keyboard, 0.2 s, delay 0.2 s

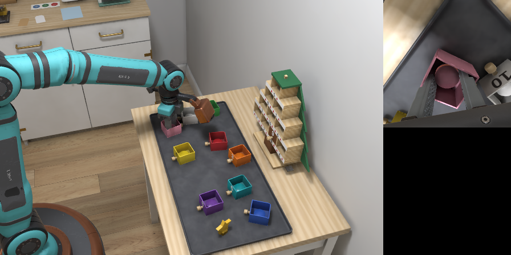R -83 1017 1109, 0 100 0, 37 0 93, 34. Camera 1050, -1 68 73, 100 1 0

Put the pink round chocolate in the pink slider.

> q20 x3
